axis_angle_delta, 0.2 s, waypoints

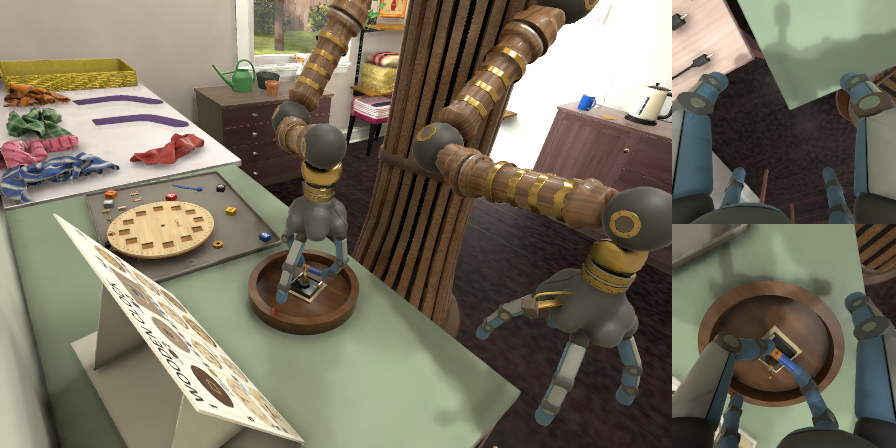R 616 -38 62, 0 0 -100, 0 100 0, 42, tips 0 -31 178, 116 0 177, 1 31 178, -115 0 177. L 629 439 106, 0 0 -100, 0 -100 0, 195, tips 0 110 179, 110 0 179, 0 -110 179, -110 0 179. Base. Camera 1187 284 603, -76 -37 -54, -50 86 10

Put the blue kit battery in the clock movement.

right position: 0.0 -0.2 -0.1; gripper: 2.8; thumb: 0.0 1.0 -0.4; index: 0.1 0.0 0.0; middle: 0.0 -1.2 -0.5; ring: -0.1 0.0 0.0
left position: 0.0 0.0 0.0
base: 0.0 0.0 0.0
